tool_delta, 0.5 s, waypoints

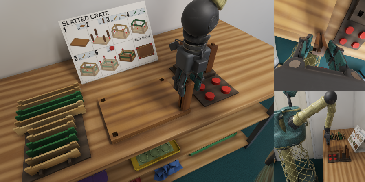R 134 420 427, -2 100 0, 92 2 38, 50. Base. Camera 1361, -6 71 70, 100 9 0

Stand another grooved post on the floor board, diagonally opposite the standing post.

R500500500500500500504 B500500500
